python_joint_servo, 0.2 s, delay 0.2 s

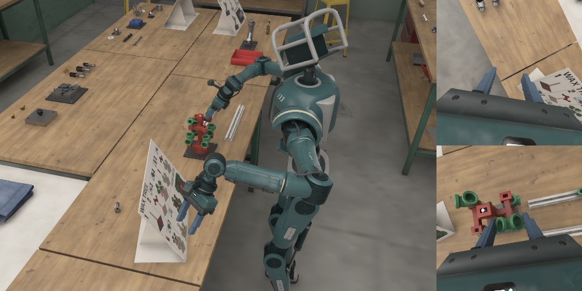R joints 66 51 -73 128 -135 88 74, 459 -182 202, 54 -2 -84, -4 -100 0, 55. L joints 74 107 -62 102 -104 79 45, 342 644 336, 34 37 -86, 75 -66 1, 54. Torso joints 499. Base. Camera 79 1483 1283, 16 -79 -60, -98 -20 1
right.servo_j([1.146, 0.892, -1.271, 2.229, -2.353, 1.544, 1.291])
right.gripper.move(0.055)
left.servo_j([1.289, 1.876, -1.080, 1.786, -1.809, 1.387, 0.789])
left.gripper.move(0.054)
torso.move(0.499)
base.move(0.000, 0.000, 0.000)

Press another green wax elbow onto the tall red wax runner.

right.servo_j([1.133, 0.892, -1.279, 2.224, -2.370, 1.532, 1.293])
right.gripper.move(0.069)
left.servo_j([1.288, 1.876, -1.081, 1.786, -1.809, 1.386, 0.790])
